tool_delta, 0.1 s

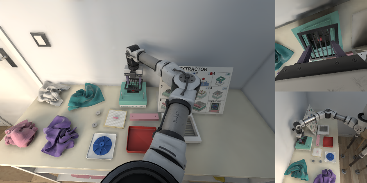R -24 549 617, 0 100 0, 99 0 -12, 67. Base. Head 2 46. Camera 678, 0 72 70, 100 0 0

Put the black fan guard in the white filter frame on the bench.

R484523450500500520489 E500500
